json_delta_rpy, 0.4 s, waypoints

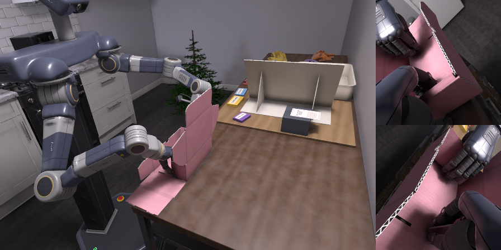R 455 -238 19, 19 -7 -98, 43 90 2, 0, tips 16 38 124, 21 50 125, 4 51 123, -13 50 121, -27 51 109. L 507 -52 20, 12 1 -99, 33 94 5, 43, tips 15 -21 125, 21 -77 125, 4 -81 125, -12 -83 122, -28 -72 109. Base. Camera 640 -879 587, -16 86 -49, 99 14 -8

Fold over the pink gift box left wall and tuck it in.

{"right": {"position": {"x": -0.9, "y": -1.3, "z": -16.6}, "rotation": {"roll": -0.7, "pitch": 1.0, "yaw": 0.5}, "thumb": {"thumb_x": 0.9, "thumb_y": 20.4, "thumb_z": -7.9}, "index": {"index_x": -1.1, "index_y": -10.3, "index_z": -4.6}, "middle": {"middle_x": 0.1, "middle_y": -1.0, "middle_z": -0.5}, "ring": {"ring_x": 0.5, "ring_y": -0.8, "ring_z": -0.2}, "little": {"little_x": -0.1, "little_y": 0.0, "little_z": 0.0}}, "left": {"position": {"x": 3.4, "y": -4.9, "z": -0.6}, "rotation": {"roll": -0.2, "pitch": -0.4, "yaw": -0.1}, "grip": 0.38, "thumb": {"thumb_x": 0.1, "thumb_y": -6.4, "thumb_z": 0.0}, "index": {"index_x": -0.3, "index_y": 0.5, "index_z": 0.0}, "middle": {"middle_x": 0.0, "middle_y": -0.1, "middle_z": 0.0}, "ring": {"ring_x": 0.0, "ring_y": 0.1, "ring_z": 0.0}, "little": {"little_x": 0.0, "little_y": 6.5, "little_z": 0.0}}, "base": {"forward": 0.0, "left": 0.1, "turn_left": 0.0}}
